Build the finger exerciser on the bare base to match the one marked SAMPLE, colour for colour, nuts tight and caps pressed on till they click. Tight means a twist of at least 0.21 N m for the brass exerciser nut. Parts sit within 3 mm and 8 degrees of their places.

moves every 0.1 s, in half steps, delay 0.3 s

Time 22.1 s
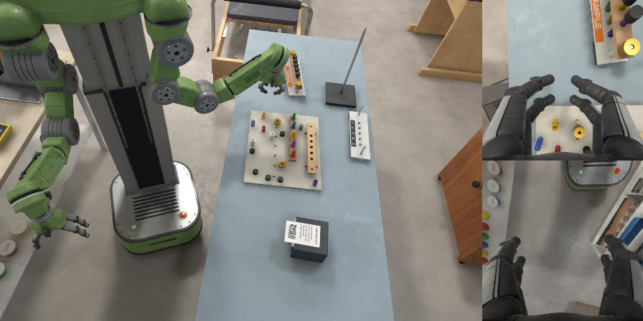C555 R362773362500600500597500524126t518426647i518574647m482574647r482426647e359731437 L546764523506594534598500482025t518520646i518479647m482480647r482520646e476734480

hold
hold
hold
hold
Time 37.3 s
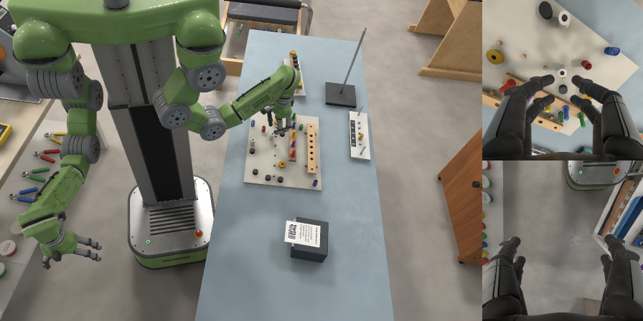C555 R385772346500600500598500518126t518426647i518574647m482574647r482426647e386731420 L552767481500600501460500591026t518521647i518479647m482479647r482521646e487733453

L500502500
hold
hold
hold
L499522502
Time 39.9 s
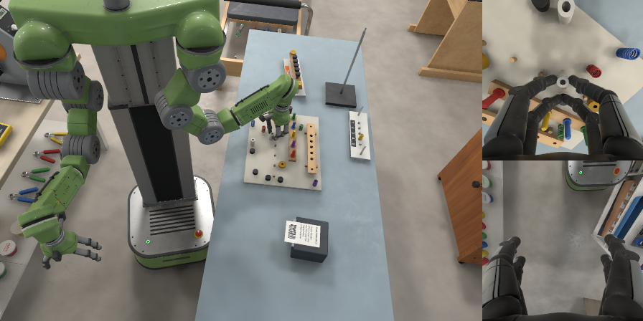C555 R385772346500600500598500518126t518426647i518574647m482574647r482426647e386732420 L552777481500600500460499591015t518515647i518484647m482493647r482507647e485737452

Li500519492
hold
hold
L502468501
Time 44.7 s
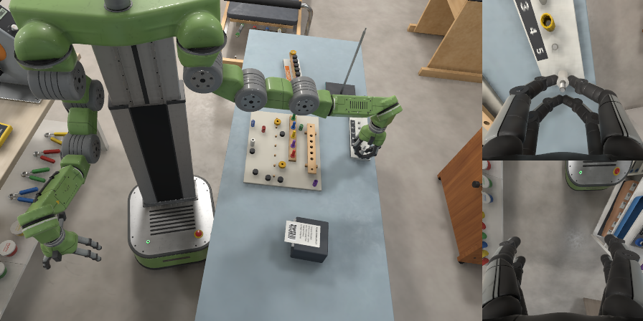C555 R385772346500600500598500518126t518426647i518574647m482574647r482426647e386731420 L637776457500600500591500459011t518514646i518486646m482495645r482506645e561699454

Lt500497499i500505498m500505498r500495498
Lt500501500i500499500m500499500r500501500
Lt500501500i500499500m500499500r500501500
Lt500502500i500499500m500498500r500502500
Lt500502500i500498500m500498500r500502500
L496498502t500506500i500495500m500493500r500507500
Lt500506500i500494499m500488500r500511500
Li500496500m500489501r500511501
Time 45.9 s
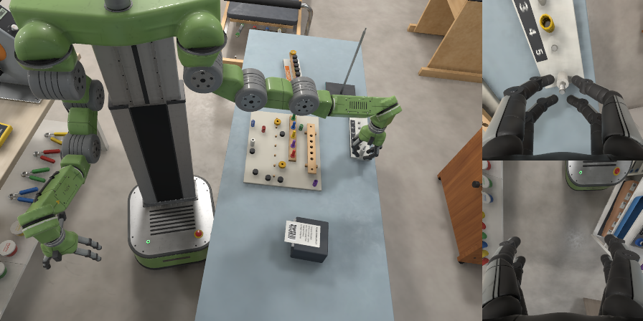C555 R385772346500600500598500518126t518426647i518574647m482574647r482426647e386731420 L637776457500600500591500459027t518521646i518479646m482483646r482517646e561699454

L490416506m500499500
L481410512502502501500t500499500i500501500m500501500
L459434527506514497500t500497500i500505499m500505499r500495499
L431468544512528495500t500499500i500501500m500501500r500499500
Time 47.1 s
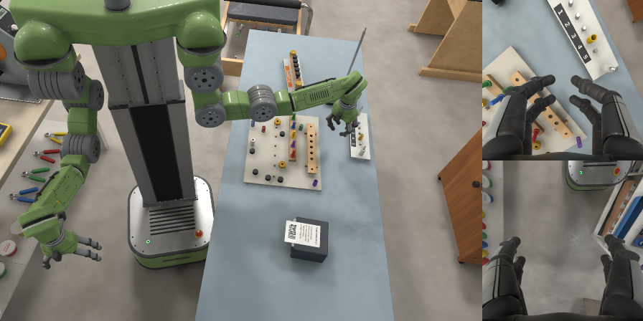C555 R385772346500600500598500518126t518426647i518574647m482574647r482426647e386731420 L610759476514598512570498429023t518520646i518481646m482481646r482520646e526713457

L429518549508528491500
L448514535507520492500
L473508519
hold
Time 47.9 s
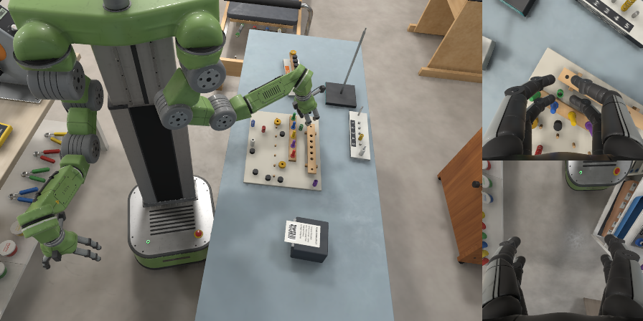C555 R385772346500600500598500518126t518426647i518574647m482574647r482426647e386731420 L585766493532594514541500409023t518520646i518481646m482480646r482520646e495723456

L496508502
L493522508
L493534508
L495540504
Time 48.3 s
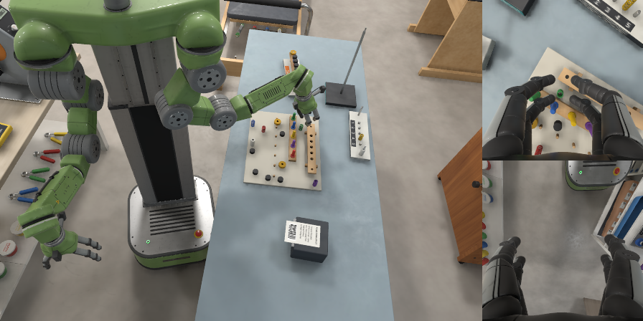C555 R385772346500600500598500518126t518426647i518574647m482574647r482426647e386731420 L585766493531594514541500409023t518520646i518481646m482480646r482520646e495723456

L499534502
L499526502
L498516499
L500506500
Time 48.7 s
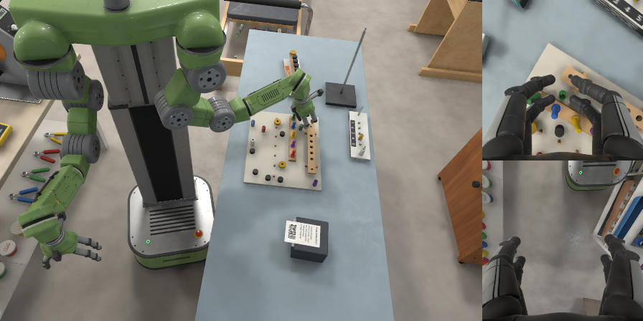C555 R385772346500600500598500518126t518426647i518574647m482574647r482426647e386731420 L584774495531594514541500409023t518520646i518481646m482480646r482520646e494726456

hold
L497500501
L497500501t500496500i500504500m500505500r500495500
hold
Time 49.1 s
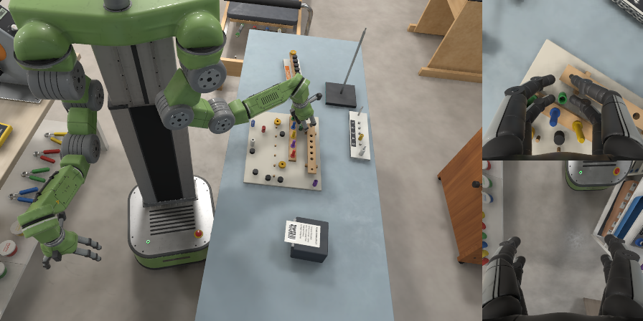C555 R385772346500600500598500518126t518426647i518574647m482574647r482426647e386731420 L584776495531594514541500409023t518520646i518481646m482480646r482520646e494727456

Lt500496500i500504500
Lt500496500i500505500m500505500r500495500
Lt500496500m500505500r500495500
Lt500496500i500505500m500502500r500499500
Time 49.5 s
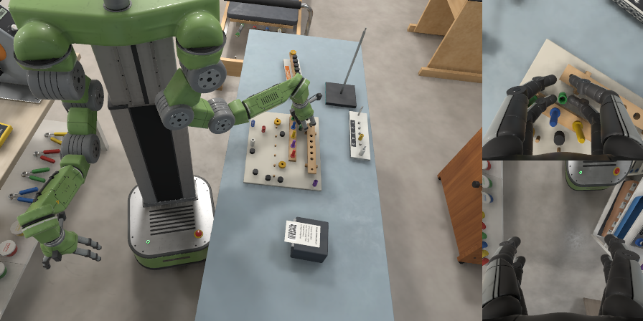C555 R385772346500600500598500518126t518426647i518574647m482574647r482426647e386731420 L584777494531594514541500409017t518516646i518483646m482484647r482516646e494727456

Lt500496500i500505500m500500499r500500499
Lt500496500i500505500
Lt500496500i500505500
Lt500496500i500505500
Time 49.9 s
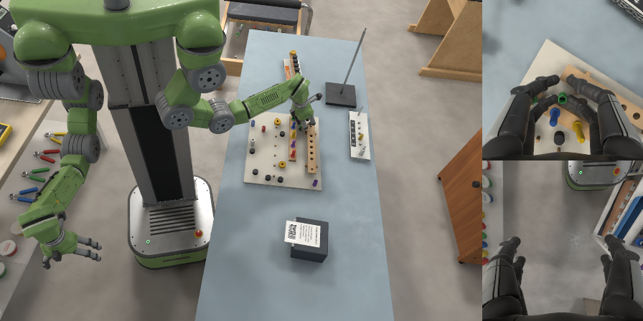C555 R385772346500600500598500518126t518426647i518574647m482574647r482426647e386731420 L584777494531594514541500409006t518511646i518489647m482485647r482515647e494727456

Lt500496500i500504500m500499500r500500501
Lt500499500i500502499m500502500r500498500
Lt500496497i500508496m500509497r500491497
Lt500497498i500506497m500507498r500493498
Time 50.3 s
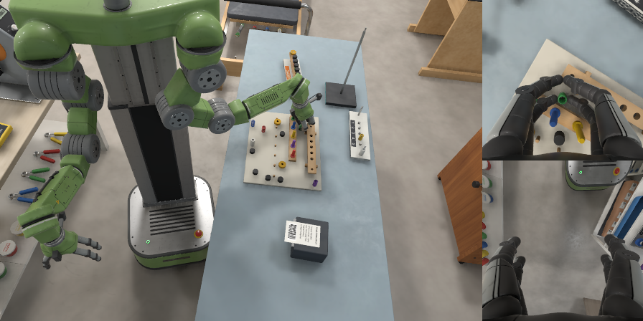C555 R385772346500600500598500518126t518426647i518574647m482574647r482426647e386731420 L584777494531594514541500409000t518507647i518493647m482485646r482516647e494727456

hold
hold
L504470500
L516444500
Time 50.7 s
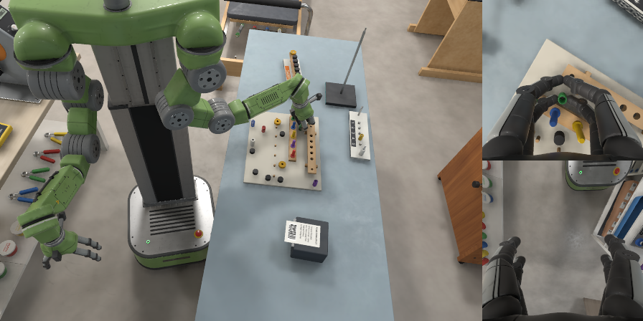C555 R385772346500600500598500518126t518426647i518574647m482574647r482426647e386731420 L584777494531594514541500409000t518507646i518494646m482486646r482514647e494727456

L547446499498494499500
L575464497499486502500
L597474495500484500500
L604480495500484500500
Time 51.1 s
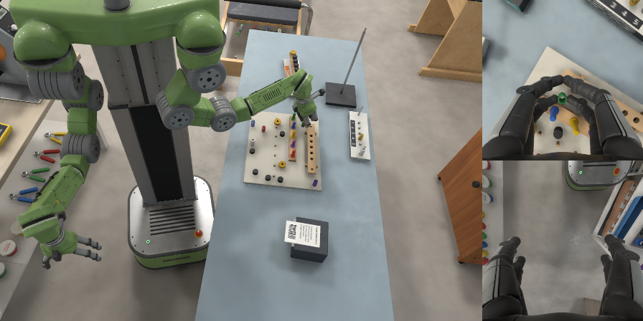C555 R385772346500600500598500518126t518426647i518574647m482574647r482426647e386731420 L586769494531594514541500409000t518507646i518494646m482486646r482514647e496725456

L607482494501484498500
L605482493499484497500
L602482494499484497500
L604482495501484498500
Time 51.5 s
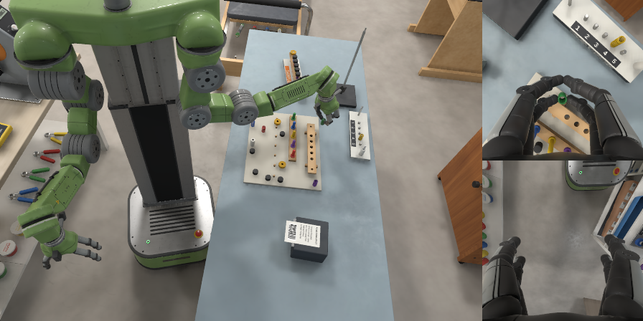C555 R385772346500600500598500518126t518426647i518574647m482574647r482426647e386731420 L610764493528594518553501415000t518507646i518494646m482486646r482514647e520719461

L602482494501484498500i500504498
L598484493500484496500
L578486496500488496500
L554488498500492496500
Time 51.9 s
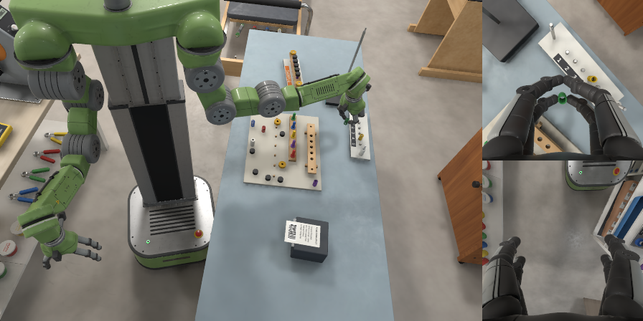C555 R385772346500600500598500518126t518426647i518574647m482574647r482426647e386731420 L633761491525594522563501423000t518507646i518494646m482486646r482514647e542708463

L527492501t500498499
hold
L497500501
hold
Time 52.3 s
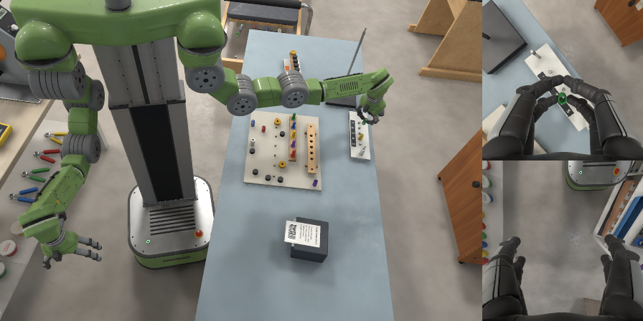C555 R385772346500600500598500518126t518426647i518574647m482574647r482426647e386731420 L646759491524594524569500427000t518507646i518494646m482486646r482514647e554699463

hold
L497518501
L497538501
L498550499
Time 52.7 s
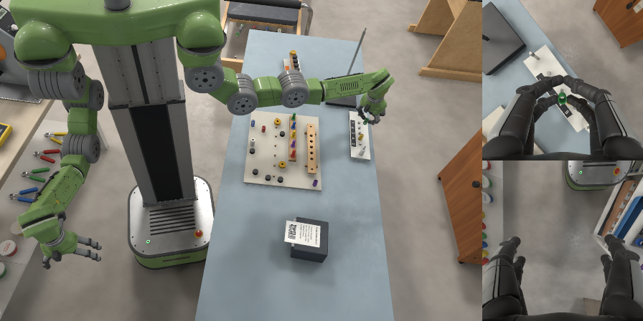C555 R385772346500600500598500518126t518426647i518574647m482574647r482426647e386731420 L646759491525594524568500427000t518507646i518494646m482486646r482514647e554700463

L500550500
L497542501
L497528501
L497522501
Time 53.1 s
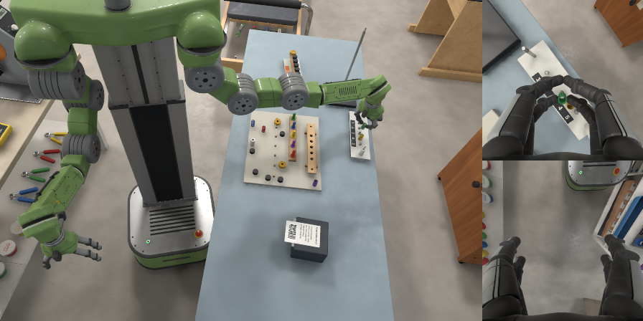C555 R385772346500600500598500518126t518426647i518574647m482574647r482426647e386731420 L646767490525594523568500427000t518507646i518494646m482486646r482514647e554702463

L497518501
hold
L497502501
Lr500495498
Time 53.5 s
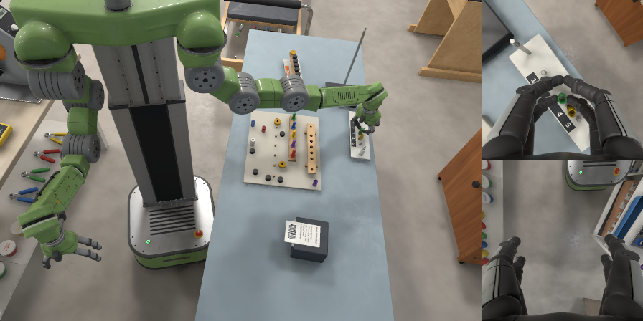C555 R385772346500600500598500518126t518426647i518574647m482574647r482426647e386731420 L646775490525594524568500427000t518507646i518494646m482486646r482514647e555705463

hold
Li500503499
Lt500502500i500499500m500502500r500498499
Lt500509500i500491500m500498500r500502499
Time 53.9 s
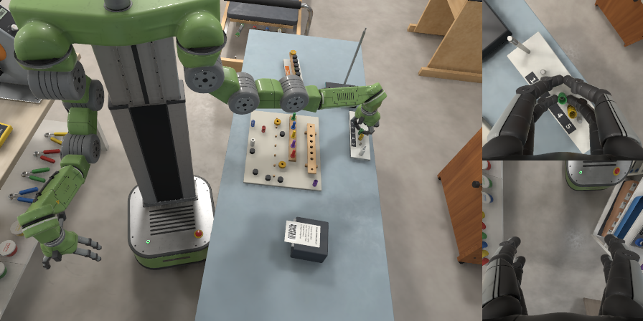C555 R385772346500600500598500518126t518426647i518574647m482574647r482426647e386731420 L646775490525594524568500427000t518507646i518494646m482486646r482514647e555705463

Lt500513500i500485500m500494500r500506500
Lm500494500
Li500491501r500505501
L497492501r500502500
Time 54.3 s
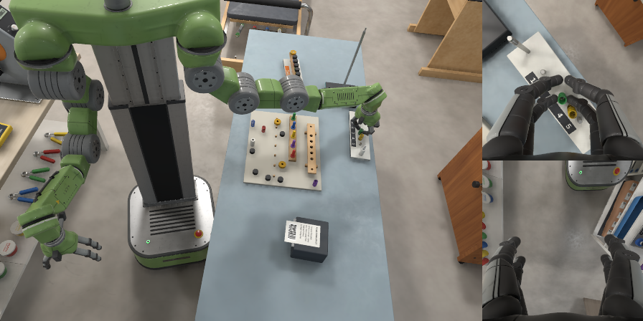C555 R385772346500600500598500518126t518426647i518574647m482574647r482426647e386731420 L646775490525594523568500427006t518512646i518491646m482485646r482515646e555705463

L495468497r500501500
L486448488500498500500t500499501i500501500
L465454464500494500500i500501500
L440476439499490502500
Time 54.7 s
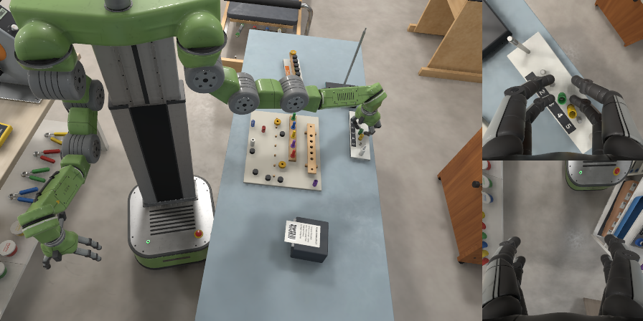C555 R385772346500600500598500518126t518426647i518574647m482574647r482426647e386731420 L646773490525594523568500427025t518521646i518479647m482480647r482520646e554705463

L428492425499488502500
L427500422499488502500
L428504420501488503500
L428506420501488503500
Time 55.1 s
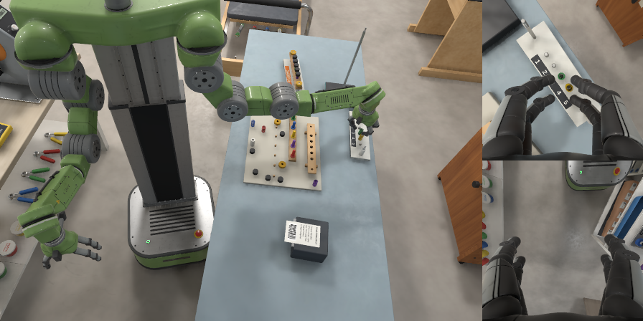C555 R385772346500600500598500518126t518426647i518574647m482574647r482426647e386731420 L637767481525594524572499430024t518520647i518480647m482480647r482520646e547709459

L428506420499488502500
L425504421499488502500
L425502421499488502500
L425504421499488502500
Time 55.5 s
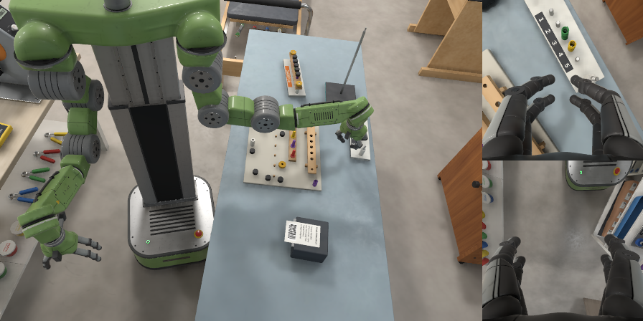C555 R385772346500600500598500518126t518426647i518574647m482574647r482426647e386731420 L622767464523594527577499437023t518520647i518480647m482480647r482520646e533717450

L427504422501488503500
L427504422501488503500
L429504423499488502500
L431504427499488502500
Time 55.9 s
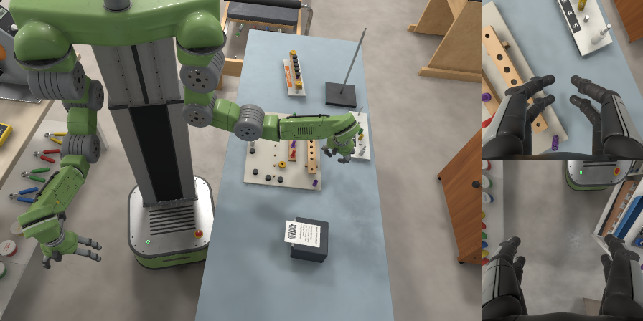C555 R385773346500600500598500518126t518426647i518574647m482574647r482426647e386731420 L606768447521594528583499444023t518520647i518480647m482480647r482520646e520722445

L444502441499492502500
L459502459499494502500
L480500479
L492500493
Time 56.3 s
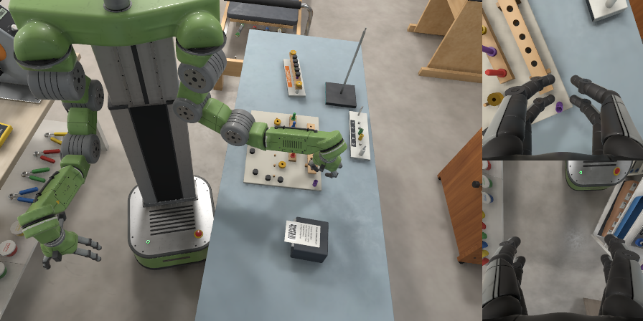C555 R385773346500600500598500518126t518426647i518574647m482574647r482426647e386731420 L592769431518594530587499450023t518520647i518480647m482480647r482520646e511724441

hold
L499500502
hold
hold
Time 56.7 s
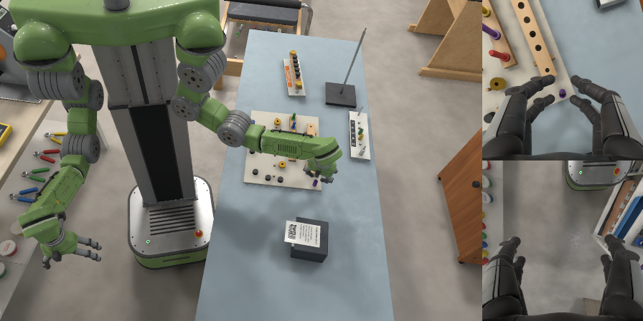C555 R385772346500600500598500518126t518426647i518574647m482574647r482426647e386731420 L588769427517594530588499452023t518520647i518480647m482480647r482520646e508724440

hold
L498498503
hold
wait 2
L499516502
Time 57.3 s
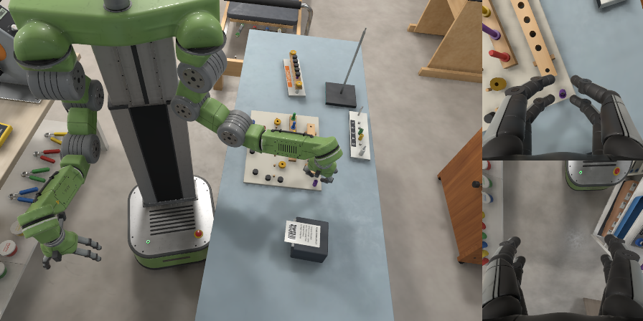C555 R385773346500600500598500518126t518426647i518574647m482574647r482426647e386731420 L588769427517594530588500452023t518520647i518480647m482480647r482520646e508724440

L501532503
L501534503
L499526502
L497514501500500500500
hold
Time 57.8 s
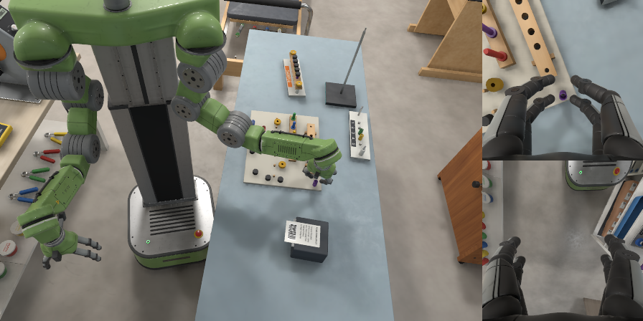C555 R385773346500600500598500518126t518426647i518574647m482574647r482426647e386731420 L588774427517594530588500452023t518520647i518480647m482480647r482520646e508726440

L499498502
Lt500496500i500503500m500503500r500498500
Lt500494500i500505500m500505500r500495500
Lt500494500i500505500
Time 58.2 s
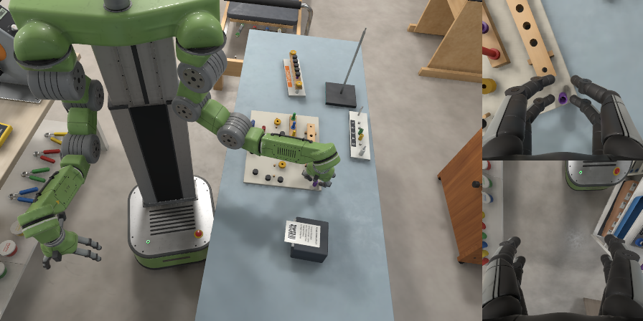C555 R385773346500600500598500518126t518426647i518574647m482574647r482426647e386731420 L588776427516594530588500452023t518520647i518480647m482480647r482520646e508727440

Lt500494500i500505500m500505500r500495500
Lt500494500i500505500m500505500r500495500
Lt500494500i500505500m500505500r500495500
Lt500494500i500506500m500501500r500500499
Lt500495500i500506500r500500499
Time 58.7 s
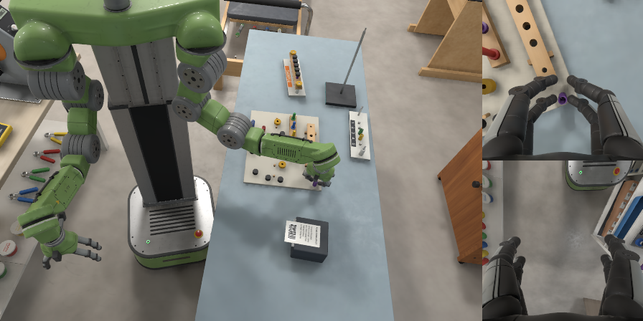C555 R385773346500600500598500518126t518426647i518574647m482574647r482426647e386731420 L588776427517594530588500452010t518512647i518486647m482485647r482515647e508727440

Li500506499m500500499
Lt500497498i500503498m500505498r500496499
Lt500493496i500509495m500512496r500489497
Lt500496497i500504497m500507498r500493498
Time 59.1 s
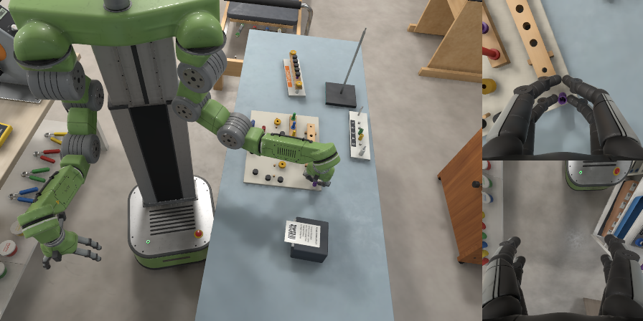C555 R385773346500600500598500518126t518426647i518574647m482574647r482426647e386731420 L588776427517594530588500452000t518506647i518491647m482485647r482516646e508727440

Li500504498
Lt500497499
L499494502t500497499
L505472507
